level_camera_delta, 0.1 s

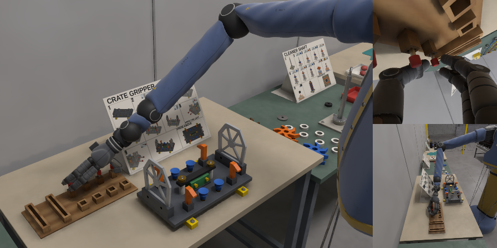R -377 855 1076, -75 57 -34, 10 -40 -91, 20, tips 0 -22 177, 15 20 178, -15 21 179. Base. Camera 919, 1 50 86, 100 -1 0

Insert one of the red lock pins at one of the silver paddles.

R500500500500500500498t500504500i500496500 B500500500
